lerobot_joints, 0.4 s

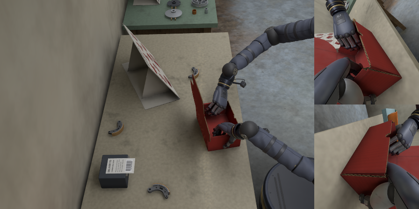R joints 46 39 -68 90 75 -36 -74, 576 -91 22, 57 8 -82, -15 99 -1, 6, tips 15 33 124, 21 54 125, 5 56 125, -12 59 121, -27 56 109. L joints 20 22 -28 102 45 -66 -50, 530 95 31, 34 4 -94, -26 96 -6, 30, tips 15 -22 124, 21 -67 125, 4 -67 125, -12 -65 122, -28 -67 109. Torso joints 699. Base. Camera 666 1131 1251, 10 -72 -69, -100 -7 -7
{"right_j1.pos": 46.3, "right_j2.pos": 39.1, "right_j3.pos": -67.5, "right_j4.pos": 90.3, "right_j5.pos": 75.3, "right_j6.pos": -36.2, "right_j7.pos": -74.2, "right_grip.pos": 7, "right_thumb_x.pos": 14.8, "right_thumb_y.pos": 33.5, "right_thumb_z.pos": 124.0, "right_index_x.pos": 20.8, "right_index_y.pos": 53.6, "right_index_z.pos": 124.8, "right_middle_x.pos": 4.6, "right_middle_y.pos": 55.8, "right_middle_z.pos": 124.6, "right_ring_x.pos": -12.1, "right_ring_y.pos": 58.9, "right_ring_z.pos": 120.7, "right_little_x.pos": -27.3, "right_little_y.pos": 55.6, "right_little_z.pos": 109.0, "left_j1.pos": 19.6, "left_j2.pos": 22.5, "left_j3.pos": -28.0, "left_j4.pos": 102.1, "left_j5.pos": 45.0, "left_j6.pos": -66.2, "left_j7.pos": -50.1, "left_grip.pos": 31, "left_thumb_x.pos": 15.1, "left_thumb_y.pos": -22.0, "left_thumb_z.pos": 124.0, "left_index_x.pos": 21.4, "left_index_y.pos": -67.1, "left_index_z.pos": 125.0, "left_middle_x.pos": 4.0, "left_middle_y.pos": -67.0, "left_middle_z.pos": 124.6, "left_ring_x.pos": -12.4, "left_ring_y.pos": -64.6, "left_ring_z.pos": 121.7, "left_little_x.pos": -27.7, "left_little_y.pos": -66.8, "left_little_z.pos": 109.3, "t1.pos": 698.9, "forward.pos": 0.0, "left.pos": 0.0, "turn_left.pos": 0.0}

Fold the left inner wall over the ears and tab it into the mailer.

{"right_j1.pos": 45.9, "right_j2.pos": 39.2, "right_j3.pos": -67.3, "right_j4.pos": 90.2, "right_j5.pos": 76.7, "right_j6.pos": -35.3, "right_j7.pos": -76.0, "right_grip.pos": 0, "right_thumb_x.pos": 14.5, "right_thumb_y.pos": 45.7, "right_thumb_z.pos": 120.0, "right_index_x.pos": 20.8, "right_index_y.pos": 51.7, "right_index_z.pos": 123.8, "right_middle_x.pos": 4.6, "right_middle_y.pos": 54.8, "right_middle_z.pos": 123.7, "right_ring_x.pos": -12.1, "right_ring_y.pos": 58.2, "right_ring_z.pos": 120.7, "right_little_x.pos": -27.3, "right_little_y.pos": 55.1, "right_little_z.pos": 109.1, "left_j1.pos": 19.2, "left_j2.pos": 21.8, "left_j3.pos": -27.0, "left_j4.pos": 101.3, "left_j5.pos": 45.3, "left_j6.pos": -66.2, "left_j7.pos": -51.6, "left_grip.pos": 11, "left_thumb_x.pos": 17.0, "left_thumb_y.pos": -40.9, "left_thumb_z.pos": 119.5, "left_index_x.pos": 20.5, "left_index_y.pos": -56.6, "left_index_z.pos": 122.6, "left_middle_x.pos": 4.0, "left_middle_y.pos": -62.2, "left_middle_z.pos": 123.6, "left_ring_x.pos": -12.4, "left_ring_y.pos": -61.8, "left_ring_z.pos": 121.8, "left_little_x.pos": -27.7, "left_little_y.pos": -65.1, "left_little_z.pos": 109.3, "t1.pos": 697.8, "forward.pos": 0.0, "left.pos": 0.0, "turn_left.pos": 0.0}
